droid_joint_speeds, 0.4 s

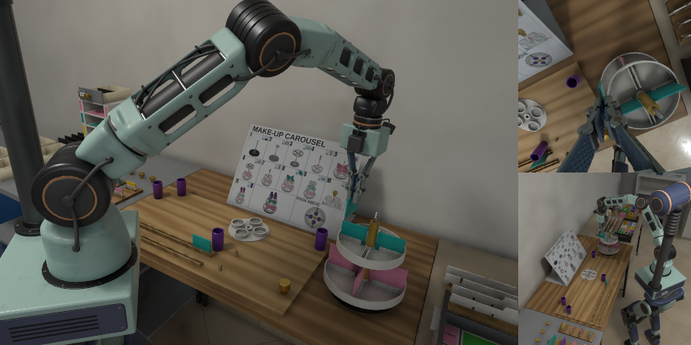R joints 3 48 32 70 -25 69 -4, 618 156 229, 0 0 -100, 55 -83 0, 3. Torso joints 368. Base. Camera 159 -562 639, 25 88 -40, 97 -26 5

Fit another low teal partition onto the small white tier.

[0.08, 0.34, 0.02, -0.56, -0.09, 0.22, -0.70, 1.00, 0.000, 0.000, 0.000, 0.000]
